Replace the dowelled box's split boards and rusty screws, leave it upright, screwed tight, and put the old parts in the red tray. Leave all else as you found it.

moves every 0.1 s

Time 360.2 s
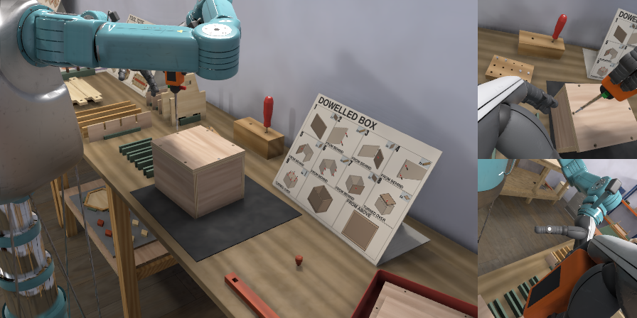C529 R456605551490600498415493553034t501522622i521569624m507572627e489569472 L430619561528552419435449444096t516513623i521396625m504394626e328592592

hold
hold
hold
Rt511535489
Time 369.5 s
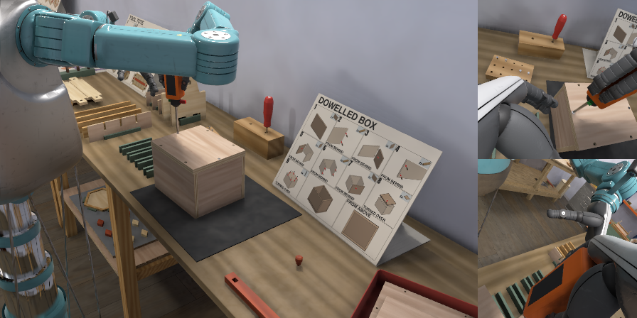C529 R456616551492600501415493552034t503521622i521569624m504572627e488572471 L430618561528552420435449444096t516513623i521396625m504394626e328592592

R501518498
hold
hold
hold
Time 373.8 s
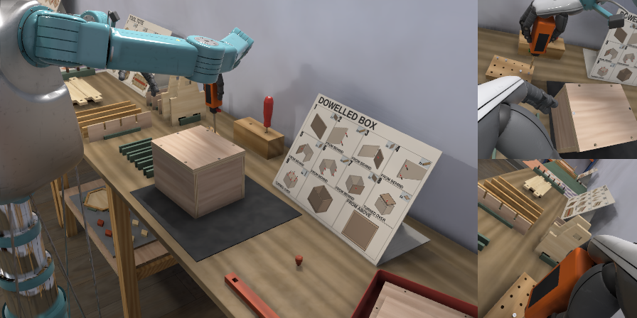C529 R480640597491600502452494588034t501521622i521569624m505572627e479585509 L430619561528552419435449444096t516513623i521396625m504394626e328593592

R500503500
hold
hold
hold
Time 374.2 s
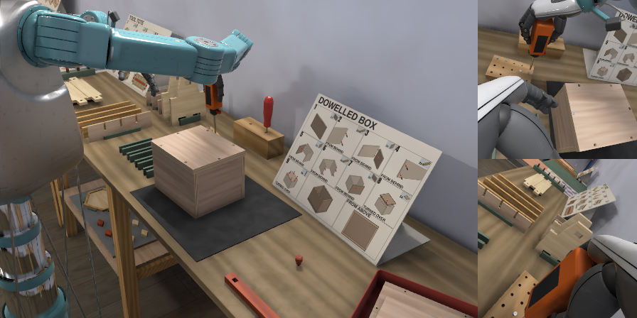C529 R480641597491600502453494588034t501521622i521569624m505572627e478585509 L430618561528552419435449444096t516513623i521396625m504394626e328593592

hold
hold
hold
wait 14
Rt507535489i500484495
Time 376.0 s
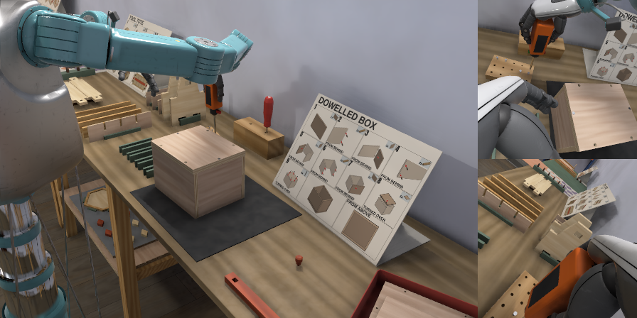C529 R480641597491600502453494588034t501521622i521569624m505572627e478585509 L430619561528552419435449444096t516513623i521396625m504394626e328593592

hold
hold
hold
hold
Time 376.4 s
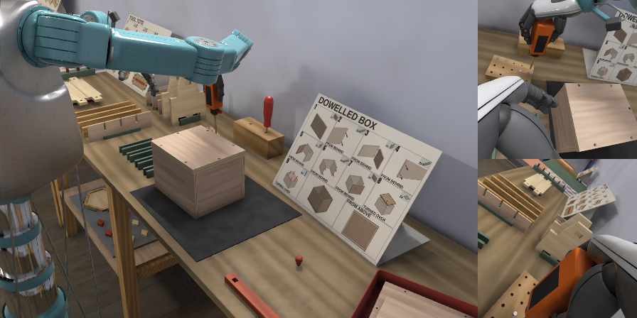C529 R480641597491600502453494588033t499522622i522568624m505572627e478585509 L430619561528552419435449444096t516513623i521396625m504394626e328593592

hold
hold
hold
hold
Rt510535489
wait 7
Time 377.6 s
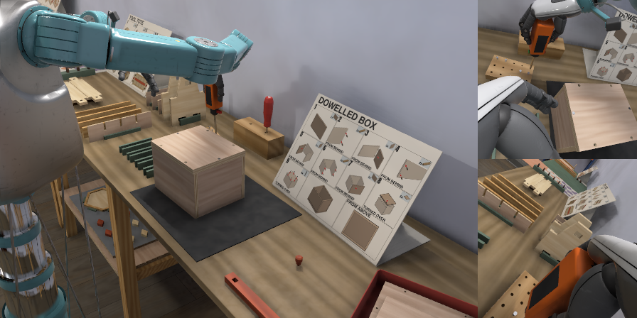C529 R480641597491600502453494588033t500522622i522568624m505572627e478585509 L430619561528552419435449444096t516513623i521396625m504394626e328593592

hold
hold
hold
Rt511535489
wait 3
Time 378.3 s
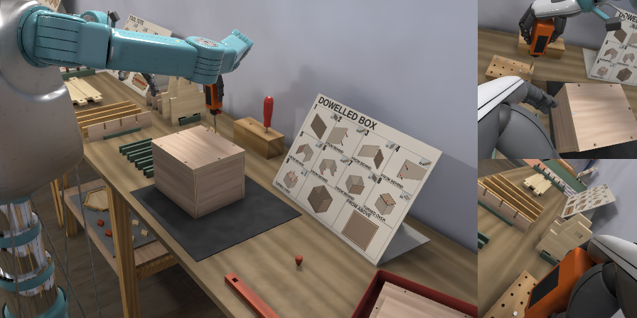C529 R480641597491600502453494588034t501521622i522568624m505572627e478585509 L430619561528552419435449444096t516513623i521396625m504394626e328593592

hold
hold
hold
hold
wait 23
